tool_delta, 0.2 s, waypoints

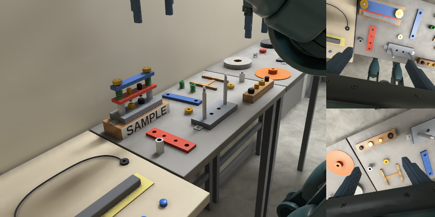R 304 222 975, 0 100 0, -77 0 -64, 85. L -31 109 768, 0 100 0, 66 0 75, 110. Base. Camera 456, -3 45 89, 100 7 0

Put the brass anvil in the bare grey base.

R503491530500500524465 L492475539500500500500 B500500500
